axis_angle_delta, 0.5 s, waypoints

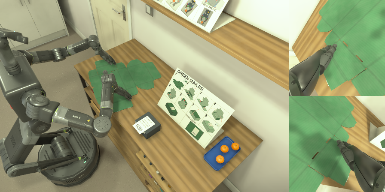R 465 -203 846, -35 7 -93, 92 -17 -36, 30, tips 55 104 74, 26 143 97, 4 154 101, -17 145 98, -40 120 89. L 563 167 847, -33 13 -93, -88 32 36, 29, tips 55 -104 74, 27 -143 97, 5 -153 102, -17 -145 97, -39 -121 88. Base. Camera 111 -1014 1932, 38 51 -78, 80 -60 0

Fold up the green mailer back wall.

right position: -3.3 1.0 -0.2; rotation: 0.06 0.18 0.98 8.0; gripper: 2.6; thumb: 0.0 0.0 0.0; middle: 0.2 -0.7 0.7; ring: 0.0 0.0 0.0; little: -0.1 0.2 -0.3
left position: -8.1 2.0 -0.2; rotation: 0.03 0.13 0.99 7.8; gripper: 2.6; thumb: 0.0 0.0 0.0; index: 0.0 0.0 0.0; middle: 0.0 0.5 0.6; ring: 0.0 0.0 0.0; little: 0.0 -0.2 -0.3
